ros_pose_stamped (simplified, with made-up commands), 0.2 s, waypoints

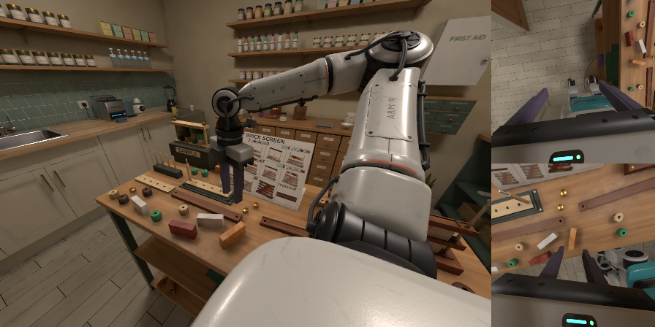R 322 -406 212, 1 0 -100, -93 37 -1, 47. L 363 85 492, 0 0 -100, 0 -100 0, 128. Base. Head -63 29. Camera 111 -81 525, 40 -78 -48, -89 -45 0
right_pose: {position: {x: 0.3223, y: -0.4062, z: 0.2125}, orientation: {x: -0.563, y: 0.826, z: -0.002, w: 0.003}}
right_gripper: {position: 0.0467}
left_pose: {position: {x: 0.3627, y: 0.0848, z: 0.4920}, orientation: {x: 1.000, y: 0.000, z: 0.000, w: 0.000}}
left_gripper: {position: 0.1280}
base: {forward: 0.0000, left: 0.0000, turn_left: 0.000}
head: {pan: -1.099, tilt: 0.500}

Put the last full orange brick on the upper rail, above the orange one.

right_pose: {position: {x: 0.3254, y: -0.4057, z: 0.1795}, orientation: {x: -0.563, y: 0.826, z: -0.001, w: 0.002}}
left_pose: {position: {x: 0.3630, y: 0.0846, z: 0.4919}, orientation: {x: 1.000, y: 0.000, z: 0.000, w: 0.000}}
base: {forward: -0.0003, left: 0.0000, turn_left: 0.000}
